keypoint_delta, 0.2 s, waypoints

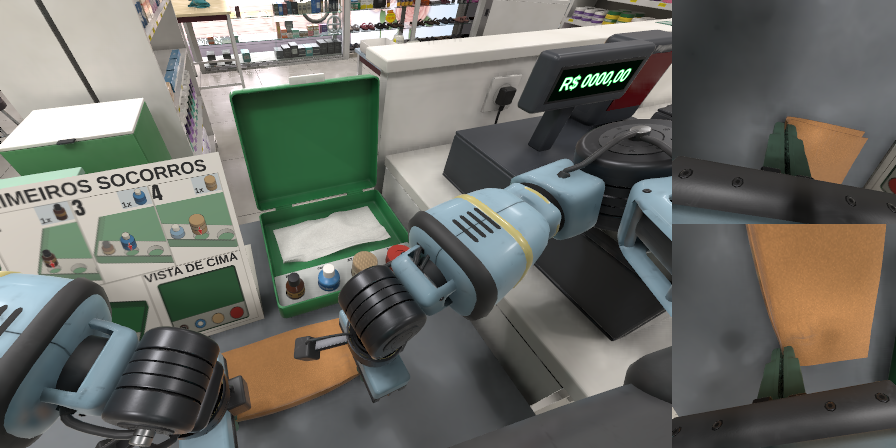R 46 486 158, 0 100 4, -38 -4 92, 2. L -151 482 88, -2 100 3, -37 -4 93, 2. Base. Head -15 45. Camera 1300, 0 71 71, 100 0 0

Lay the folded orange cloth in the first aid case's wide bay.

R500479509496500506500500498 L500478506502500498498500506 B500500500
